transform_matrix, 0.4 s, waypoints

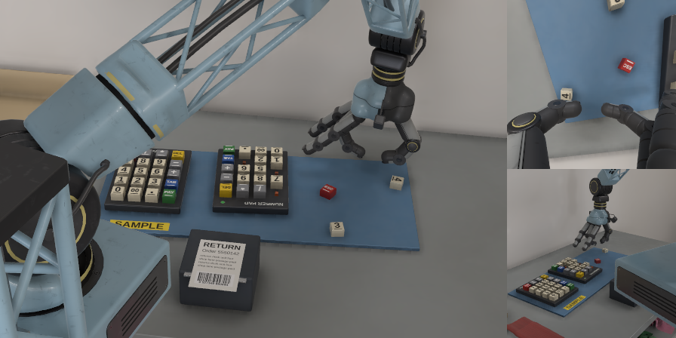R 813 -206 67, -1 4 -100, -15 99 4, 30, tips 0 -28 158, 30 122 159, 0 26 160, -30 124 157. Camera -520 -524 998, 75 32 -58, 41 -91 3
matrix: -0.988 -0.151 -0.013 0.813 -0.151 0.988 0.041 -0.206 0.006 0.042 -0.999 0.067; gripper: 0.030; thumb: 0.000 -0.028 0.158; index: 0.030 0.122 0.159; middle: 0.000 0.026 0.160; ring: -0.030 0.124 0.157

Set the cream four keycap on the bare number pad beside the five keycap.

matrix: -0.995 -0.103 -0.006 0.823 -0.103 0.995 0.018 -0.257 0.004 0.019 -1.000 0.031; gripper: 0.031; thumb: 0.000 -0.029 0.158; index: 0.030 0.125 0.156; middle: 0.000 0.026 0.161; ring: -0.030 0.124 0.158
